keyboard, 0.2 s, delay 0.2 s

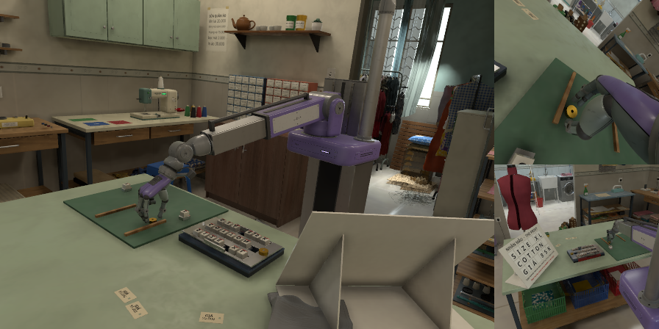R -268 489 1029, 0 100 0, -72 0 -69, 36, tips 15 22 122, 23 73 123, 6 73 123, -9 32 78, -18 32 70. Base. Camera 518, 2 27 96, 100 -8 0

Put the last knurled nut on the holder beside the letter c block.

> d1 f1 thumb 0 -1 0
